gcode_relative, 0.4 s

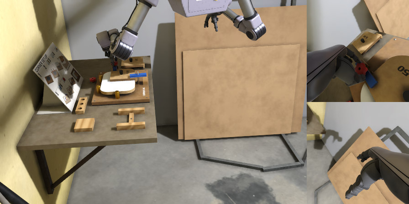R 384 -324 207, 0 -1 -100, 100 8 0, 96, tips 15 -12 123, 26 105 124, 5 106 126, -11 40 66, -27 38 59. L 400 379 88, 0 1 -100, -86 51 0, 19, tips 17 -23 124, 22 -69 126, 5 -44 63, -12 -42 56, -28 -40 51. Base. Camera -1471 836 876, 81 -31 -50, -38 -92 -5

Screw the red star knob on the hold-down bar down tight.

T2 G91 G1 X0.1 Y-0.2 Z7.4 A0.0 B0.0 C0.0 S20.7
T2 M100 (thumb) 2.4 31.9 10.0
T2 M100 (index) 2.0 -30.1 11.3
T2 M100 (ring) -0.3 -0.1 -0.5
